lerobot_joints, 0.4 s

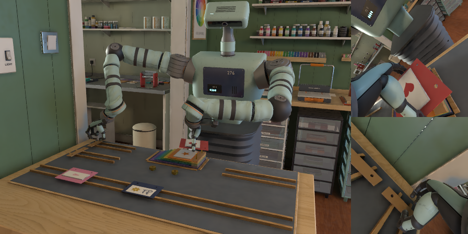R joints 95 93 -128 116 -152 86 -58, 370 -514 811, 0 -3 -100, 1 -100 3, 21, tips 13 16 90, 14 63 91, 5 36 62. L joints 77 24 -64 84 144 -108 -58, 388 -34 866, 0 -9 -100, 95 30 -3, 81, tips 13 21 97, 18 -100 98, 3 -99 100. Torso joints 211. Base. Camera 1478 342 1267, -89 -37 -24, -39 92 2
{"right_j1.pos": 95.3, "right_j2.pos": 93.1, "right_j3.pos": -127.5, "right_j4.pos": 116.4, "right_j5.pos": -151.7, "right_j6.pos": 85.7, "right_j7.pos": -58.0, "right_grip.pos": 26, "right_thumb_x.pos": 13.3, "right_thumb_y.pos": 16.4, "right_thumb_z.pos": 90.2, "right_index_x.pos": 13.8, "right_index_y.pos": 63.1, "right_index_z.pos": 91.1, "right_middle_x.pos": 5.3, "right_middle_y.pos": 36.4, "right_middle_z.pos": 62.0, "left_j1.pos": 77.3, "left_j2.pos": 24.1, "left_j3.pos": -64.4, "left_j4.pos": 83.9, "left_j5.pos": 143.5, "left_j6.pos": -108.0, "left_j7.pos": -57.5, "left_grip.pos": 100, "left_thumb_x.pos": 12.8, "left_thumb_y.pos": 21.5, "left_thumb_z.pos": 96.6, "left_index_x.pos": 17.7, "left_index_y.pos": -100.1, "left_index_z.pos": 97.7, "left_middle_x.pos": 3.5, "left_middle_y.pos": -99.3, "left_middle_z.pos": 99.5, "t1.pos": 211.2, "forward.pos": 0.0, "left.pos": 0.0, "turn_left.pos": 0.0}

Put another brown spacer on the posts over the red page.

{"right_j1.pos": 95.3, "right_j2.pos": 93.1, "right_j3.pos": -127.5, "right_j4.pos": 116.4, "right_j5.pos": -151.8, "right_j6.pos": 85.8, "right_j7.pos": -58.0, "right_grip.pos": 26, "right_thumb_x.pos": 13.5, "right_thumb_y.pos": 16.1, "right_thumb_z.pos": 90.2, "right_index_x.pos": 13.8, "right_index_y.pos": 63.4, "right_index_z.pos": 91.0, "right_middle_x.pos": 4.5, "right_middle_y.pos": 36.3, "right_middle_z.pos": 62.4, "left_j1.pos": 80.9, "left_j2.pos": 15.3, "left_j3.pos": -66.7, "left_j4.pos": 74.4, "left_j5.pos": 147.2, "left_j6.pos": -115.4, "left_j7.pos": -64.0, "left_grip.pos": 100, "left_thumb_x.pos": 12.9, "left_thumb_y.pos": 21.5, "left_thumb_z.pos": 96.9, "left_index_x.pos": 17.6, "left_index_y.pos": -98.0, "left_index_z.pos": 98.1, "left_middle_x.pos": 3.5, "left_middle_y.pos": -96.7, "left_middle_z.pos": 100.2, "t1.pos": 211.2, "forward.pos": 0.0, "left.pos": 0.0, "turn_left.pos": 0.0}
